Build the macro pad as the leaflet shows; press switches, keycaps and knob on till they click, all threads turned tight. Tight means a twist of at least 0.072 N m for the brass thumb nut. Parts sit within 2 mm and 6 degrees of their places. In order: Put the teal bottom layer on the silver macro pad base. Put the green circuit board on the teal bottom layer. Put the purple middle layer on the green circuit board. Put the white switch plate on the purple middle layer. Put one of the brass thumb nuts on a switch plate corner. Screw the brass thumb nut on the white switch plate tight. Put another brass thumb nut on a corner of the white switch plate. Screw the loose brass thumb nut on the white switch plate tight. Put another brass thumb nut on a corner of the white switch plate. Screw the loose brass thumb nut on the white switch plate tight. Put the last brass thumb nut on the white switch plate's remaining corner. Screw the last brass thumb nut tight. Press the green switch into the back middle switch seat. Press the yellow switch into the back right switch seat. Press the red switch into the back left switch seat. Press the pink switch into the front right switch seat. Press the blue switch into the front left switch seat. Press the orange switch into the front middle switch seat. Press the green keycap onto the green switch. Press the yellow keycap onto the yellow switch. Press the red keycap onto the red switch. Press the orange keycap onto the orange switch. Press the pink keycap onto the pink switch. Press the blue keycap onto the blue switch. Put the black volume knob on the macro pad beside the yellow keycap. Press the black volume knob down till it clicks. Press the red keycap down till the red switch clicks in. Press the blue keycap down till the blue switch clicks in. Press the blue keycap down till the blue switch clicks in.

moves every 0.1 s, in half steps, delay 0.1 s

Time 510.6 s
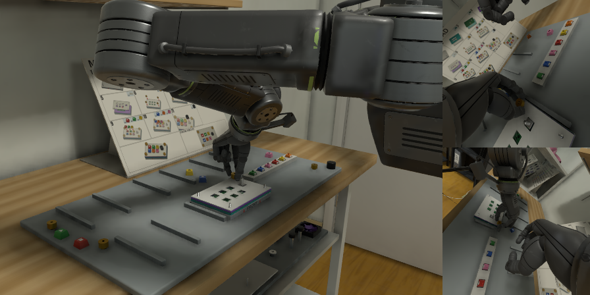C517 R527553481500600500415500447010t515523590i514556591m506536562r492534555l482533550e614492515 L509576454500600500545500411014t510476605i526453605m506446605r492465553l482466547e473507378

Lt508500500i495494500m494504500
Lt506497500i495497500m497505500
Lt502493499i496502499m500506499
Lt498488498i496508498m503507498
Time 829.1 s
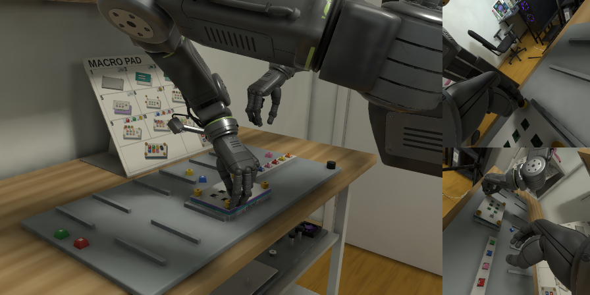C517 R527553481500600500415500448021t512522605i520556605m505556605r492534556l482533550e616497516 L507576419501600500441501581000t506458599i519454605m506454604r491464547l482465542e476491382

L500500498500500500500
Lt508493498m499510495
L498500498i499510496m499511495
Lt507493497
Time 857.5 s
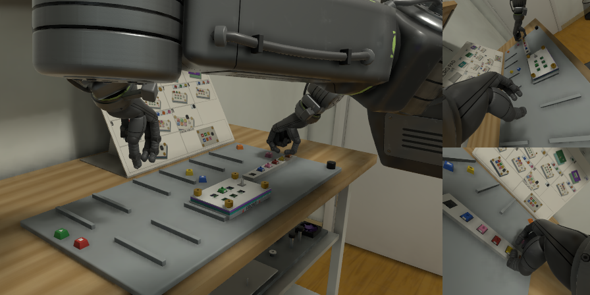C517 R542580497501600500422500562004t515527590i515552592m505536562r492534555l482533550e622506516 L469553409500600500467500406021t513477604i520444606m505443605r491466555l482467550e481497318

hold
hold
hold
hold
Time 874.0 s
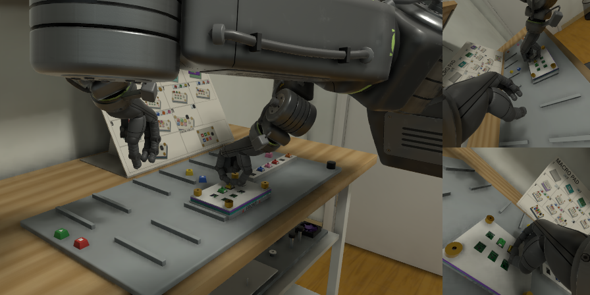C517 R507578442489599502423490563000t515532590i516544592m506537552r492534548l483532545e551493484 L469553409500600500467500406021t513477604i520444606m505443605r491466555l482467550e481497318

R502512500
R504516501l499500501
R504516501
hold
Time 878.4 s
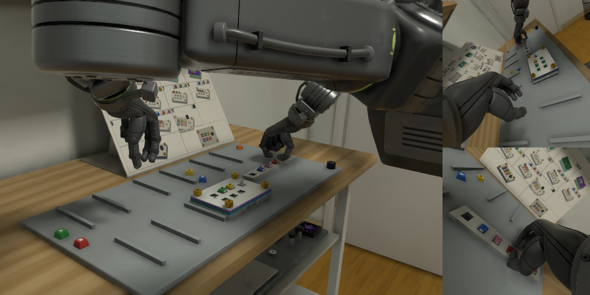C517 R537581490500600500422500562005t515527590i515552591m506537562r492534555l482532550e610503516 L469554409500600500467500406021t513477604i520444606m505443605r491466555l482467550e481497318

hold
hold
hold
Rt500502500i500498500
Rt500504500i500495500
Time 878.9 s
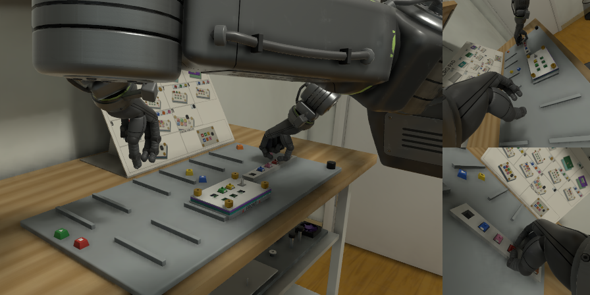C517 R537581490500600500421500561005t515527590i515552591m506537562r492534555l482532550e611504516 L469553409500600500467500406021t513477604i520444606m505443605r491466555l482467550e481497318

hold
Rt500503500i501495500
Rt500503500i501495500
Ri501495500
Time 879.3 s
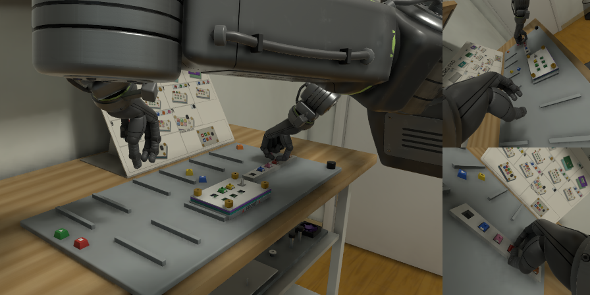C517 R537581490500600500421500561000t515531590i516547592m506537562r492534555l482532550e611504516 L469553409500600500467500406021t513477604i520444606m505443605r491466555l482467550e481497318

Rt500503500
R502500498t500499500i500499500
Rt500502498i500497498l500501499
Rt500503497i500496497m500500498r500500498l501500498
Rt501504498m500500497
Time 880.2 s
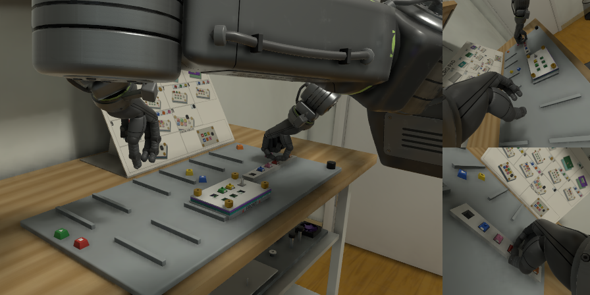C517 R537581490500600500421500561000t515532590i516544592m506537558r492534552l483533547e611504516 L469553409500600500467500406021t513477604i520444606m505443605r491466555l482467550e481497318

hold
Ri501493496m500500497r500500498l500501498
Rl501499500
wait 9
R502494500
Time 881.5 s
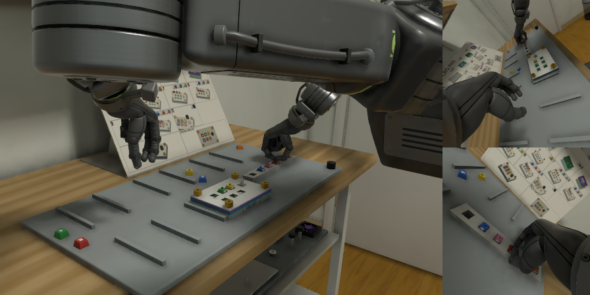C517 R537581490500600500421500561000t514532590i516544592m506537554r492534550l483532546e611504516 L469553409500600500467500406021t513477604i520444606m505443605r491466555l482467550e481497318

R502486498
R501466496
R494452489
R475448460
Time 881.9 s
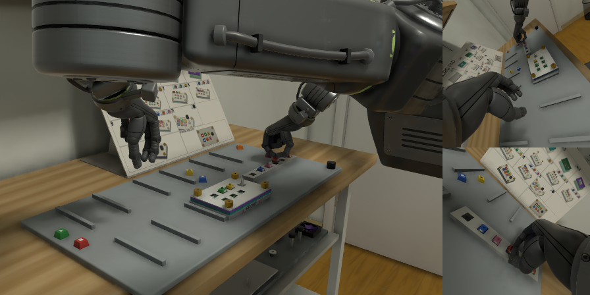C517 R537578490500600500421500561000t514532591i516544592m506537554r492534550l483532546e611503516 L469553409500600500467500406021t513477604i520444606m505443605r491466555l482467550e481497318

R455456428500502500500e408476490
R438472400e367482480
R429486386e339470460
R425496381e327454436
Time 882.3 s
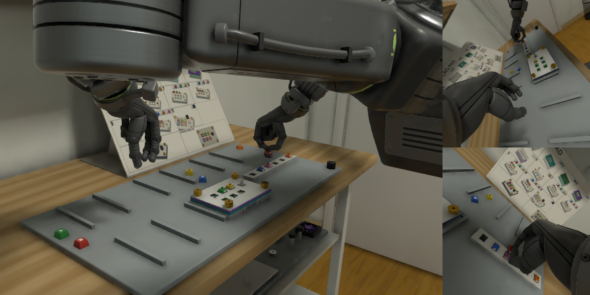C517 R529571478500600500422500562000t514532591i516544592m506537554r492534550l483532546e599499515 L469553409500600500467500406021t513477604i520444606m505443605r491466555l482467550e481497318

R425498381e328438411
R427498382e342432392
R427496382498502502500e361438379
R429498382e383464381
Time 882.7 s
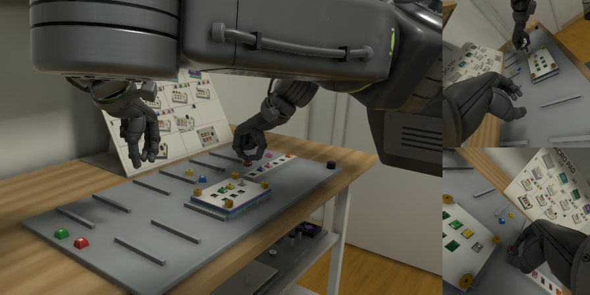C517 R515571458500600500422500562000t514532591i516544592m506537554r492534550l483532546e570490502 L469553409500600500467500406021t513477604i520444606m505443605r491466555l482467550e481496318

R429498384e403494391
R436504392e422524409
R443512407e440554433
R463520438e463572468
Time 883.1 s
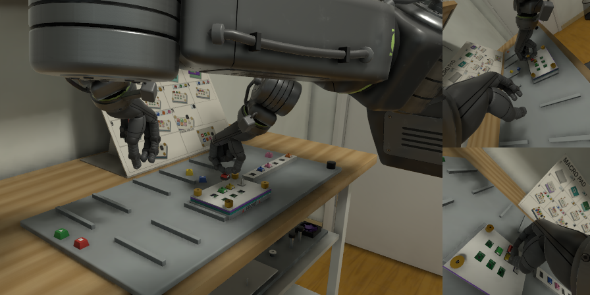C517 R503572438500600500423500563000t514532591i516544592m506537554r492534550l483532546e552487483 L469553409500600500467500406021t513477604i520444606m505443605r491466555l482467550e481496318

R482526468500500502500e483572495
R496522489e493554503
R500512498
hold
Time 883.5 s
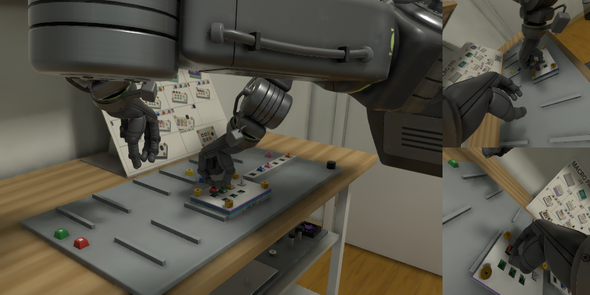C517 R499576432500600500423500563000t514532591i516544592m506537554r492534550l483532546e547498479 L469553409500600500467500406021t513477604i520444606m505443605r491466555l482467550e481496318

hold
hold
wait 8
R502500500500502500500
R502500500498508500500e496496491
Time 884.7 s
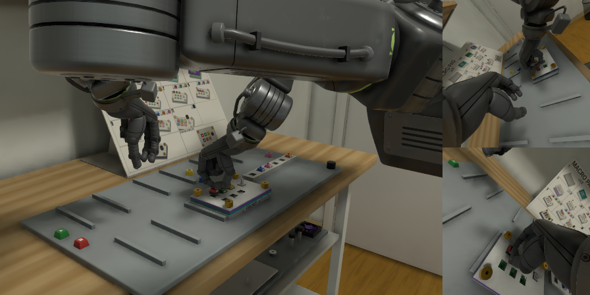C517 R499576432500600500423500563000t514532591i516544592m506537554r492534550l483532546e547499479 L469553409500600500467500406021t513477604i520444606m505443605r491466555l482467550e481496318

R504500503498512500500e496494491
R504500503498514502500
R504500503498512502500e496496491
R502502500
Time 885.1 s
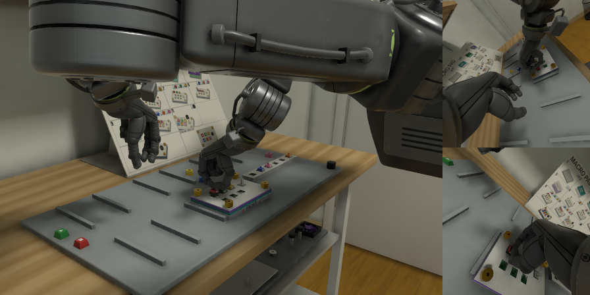C517 R499576432500600499426500568000t514532591i516544592m506537554r492534550l483532546e546498478 L469553409500600500467500406021t513477604i520444606m505443605r491466555l482467550e481497318

R502504500
R502506500
R502506500
R502506500
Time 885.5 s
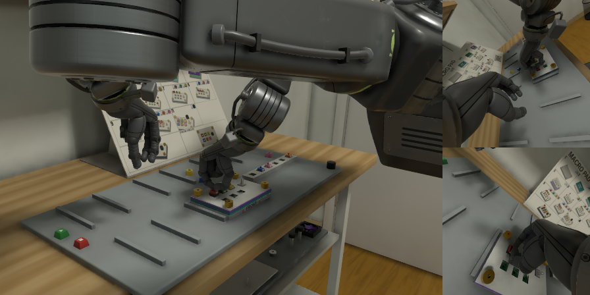C517 R499577432499600498428501570000t514532591i516544592m506537554r492534550l483532546e546498477 L469553409500600500467500406021t513477604i520444606m505443605r491466555l482467550e481497318

R504504501
hold
hold
R502500500
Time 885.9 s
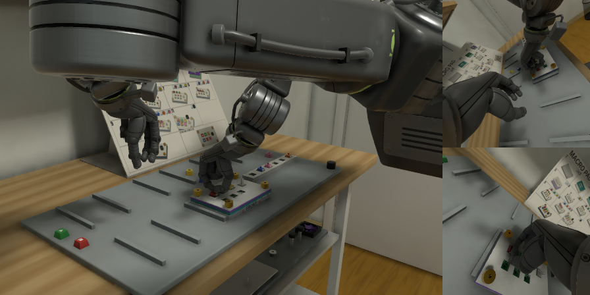C517 R499578432499600498428501570000t514532591i516544592m506537554r492534550l483532546e546499477 L469553409500600500467500406021t513477604i520444606m505443605r491466555l482467550e481497318

hold
hold
hold
hold
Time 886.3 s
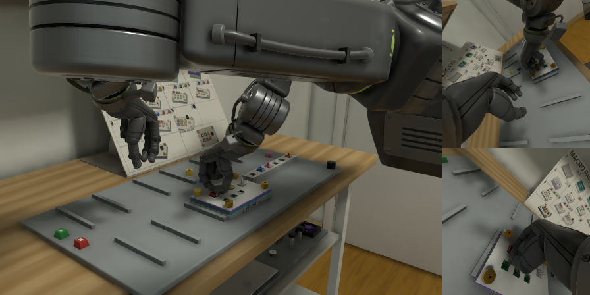C517 R499578432499600498428501570000t514532591i516544592m506537554r492534550l483532546e546499477 L469553409500600500467500406021t513477604i520444606m505443605r491466555l482467550e481497318

R502502500
R502504500
R504508501
R504512501
R502514500
R502516500
R502516500
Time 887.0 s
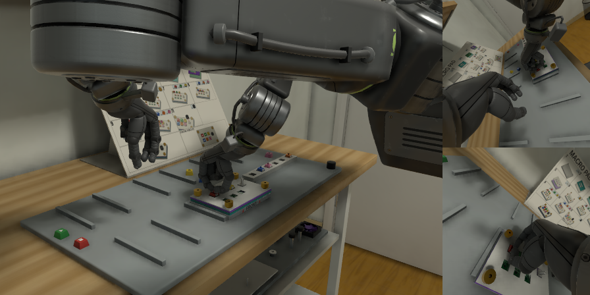C517 R499578432499600498428501570000t514532590i516544591m506537554r492534550l483532546e546499477 L469553409500600500467500406021t513477604i520444606m505443605r491466555l482467550e481496318

R502514500
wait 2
R502510500t501504499i501496499
R502506500t500500501i500499500
R502502498t500499500i500501500
R502498498t500498500i500502500
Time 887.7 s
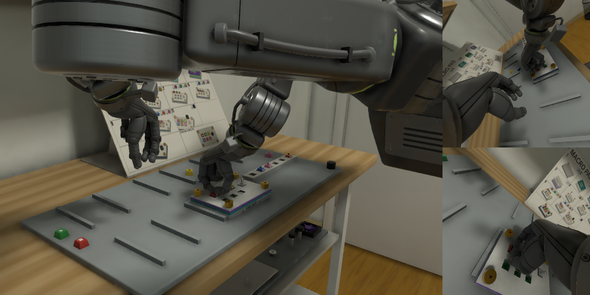C517 R499579433499600498428501570000t514531589i516544590m506537554r492534550l483532546e546500477 L469553409500600500467500406021t513477604i520444606m505443605r491466555l482467550e481497319

Rt500497500i499503500
R504494501t500496500i499503500
R504484501t500497501i499505501m500500502r500500502l500500501
R507472505t500499501i499505501m500500505l500500502
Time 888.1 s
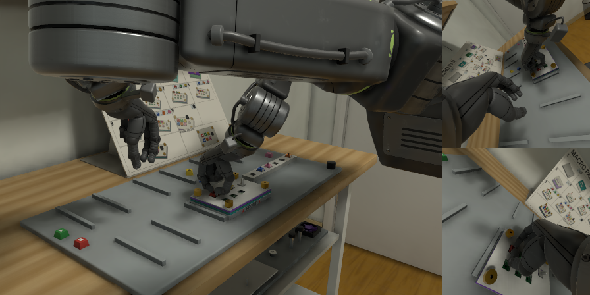C517 R499579432499600498428501570001t514528589i516546590m506537554r492534550l483532546e546500477 L469554409500600500467500406021t513477604i520444606m505443605r491466555l482467550e481497318

R518462524500498500500r499501504e517456518
R533460549m499500505e531428529
R552470577502496500500m499500504r499501503l500500501e546410537
R564484598502494498500m500500502r500500502l500500501e561424555
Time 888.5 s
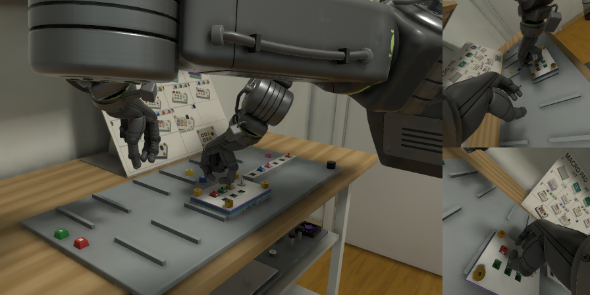C517 R501574436499600498428501569004t514527590i515551591m506537559r492534553l483532548e548493480 L469554409500600500467500406021t513477604i520444606m505443605r491466555l482467550e481497318

R572494610502494498500m500500502e574446570
R573498614500494498500e588468582
R575498615500494498500l500501501e601488589
R576498613502494498500
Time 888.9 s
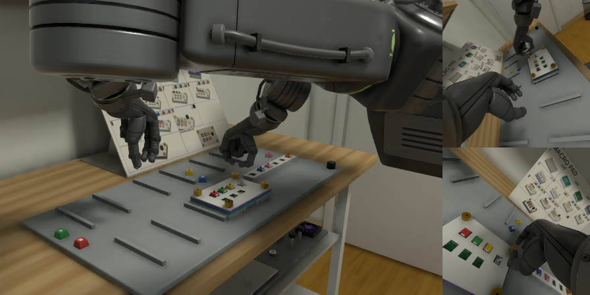C517 R512572453499600499425500567004t514527590i515552591m505536562r492534555l482532549e560482491 L469553409500600500467500406021t513477604i520444606m505443605r491466555l482467550e481497318

R576500613502494498500
R573502608l500500501e635520580
R565508596502496498500e633546571
R554518578e621562560
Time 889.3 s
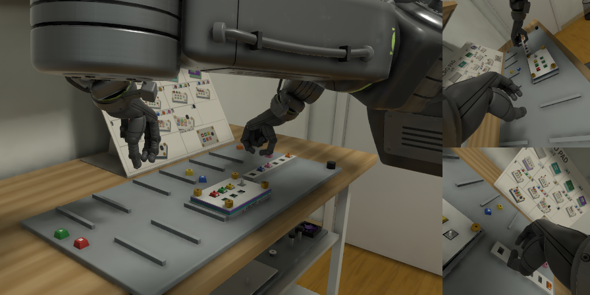C517 R524571473500600499423500564004t514527590i515552591m505536562r492534555l482533550e581482506 L469553409500600500467500406021t513477604i520444606m505443605r491466555l482467550e481496318

R535526550502498500500e578558538
R517528526e539546520
R507520507e511528508
hold
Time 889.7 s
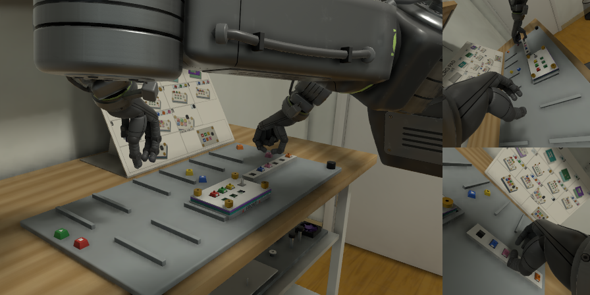C517 R531575483500600500422500562004t514527590i515552591m505536562r492534555l482532550e597492514 L469553409500600500467500406021t513477604i520444606m505443605r491466555l482467550e481497318

R502502500500500500500
hold
hold
R502500498
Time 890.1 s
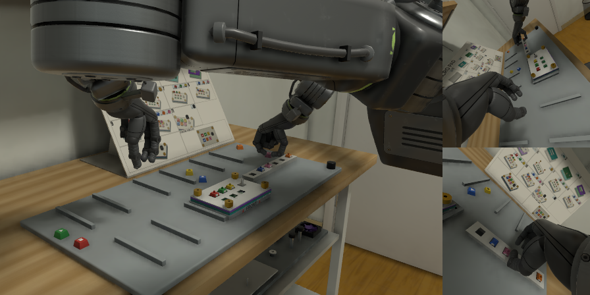C517 R532576483500600500422500562004t514527590i515552591m505536562r492534555l482532550e597494514 L469553409500600500467500406021t513477604i520444606m505443605r491466555l482467550e481496318

hold
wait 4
R500512500500498500500e502520502
R500524500e503538505
R500528500e501538504
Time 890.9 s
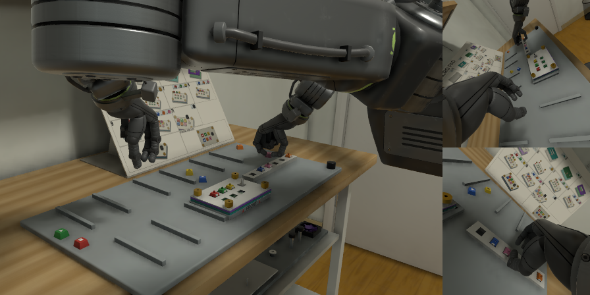C517 R531577483500600500422500562004t514527590i515552591m505536562r492534555l482532550e597494514 L469553409500600500467500406021t513477604i520444606m505443605r491466555l482467550e481496318

R502524500e498528502
hold
hold
hold
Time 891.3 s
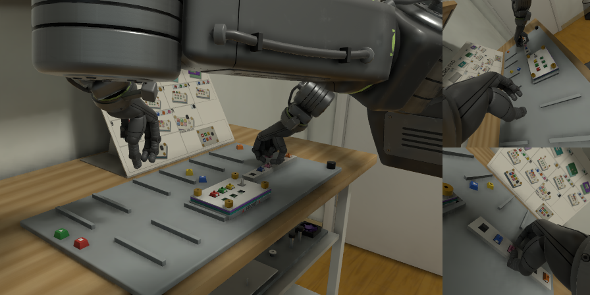C517 R531581483500600500421500562004t514527590i515552591m505536562r492534555l482532550e597500515 L469553409500600500467500406021t513477604i520444606m505443605r491466555l482467550e481497318

hold
Rt500504500i500495500
hold
Rt500504500
Rt500503500i500495500
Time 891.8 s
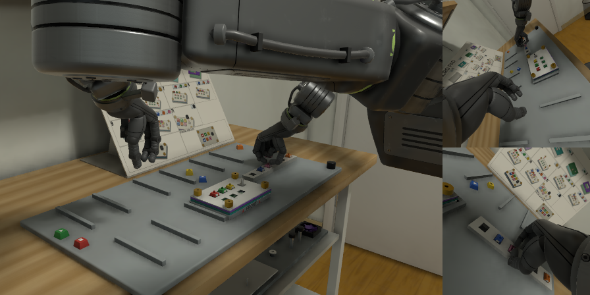C517 R531582483500600500421500562000t514531590i515548592m505536562r492534555l482532550e597500515 L469553409500600500467500406021t513477604i520444606m505443605r491466555l482467550e481497318

hold
Rt500503501i500495500
Rt500501500i500499500
Rt501501498i501498498
Rt501503497i501496497m500500498r500500498l500501498
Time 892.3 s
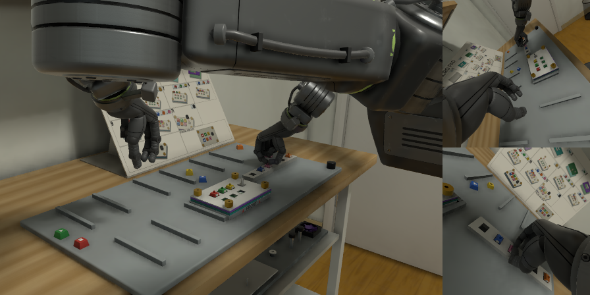C517 R531581483500600500421500562000t514532591i516545592m505536562r492534555l482532550e598500515 L469553409500600500467500406021t513477604i520444606m505443605r491466555l482467550e481497318

Rm500500497l501500498
Rt501505498i501495498r500500497
Rm500500497l501500498
Rt501506497i501494497m500500497r500500498
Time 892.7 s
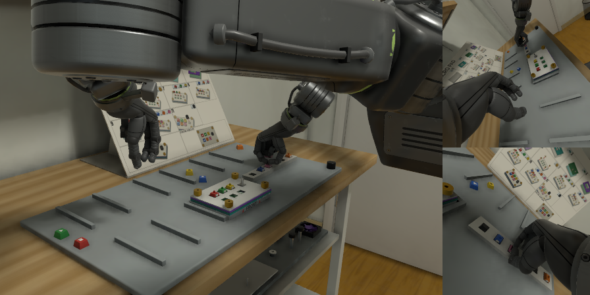C517 R531581483500600500421500562000t515532590i516544591m505536560r492534553l482533548e597500515 L469553409500600500467500406021t513477604i520444606m505443605r491466555l482467550e481497318

Rt501507496r500500498l500500498
Ri500493496m500500497r500500498l500500498
hold
Rm500500497r500500498l500501498
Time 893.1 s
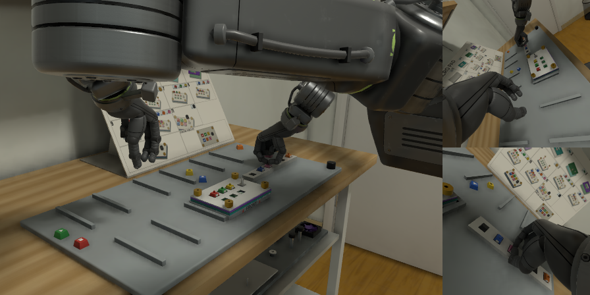C517 R531581483500600500421500562000t515532590i516544592m505536557r492534551l482533546e598500515 L469553409500600500467500406021t513477604i520444606m505443605r491466555l482467550e481497318

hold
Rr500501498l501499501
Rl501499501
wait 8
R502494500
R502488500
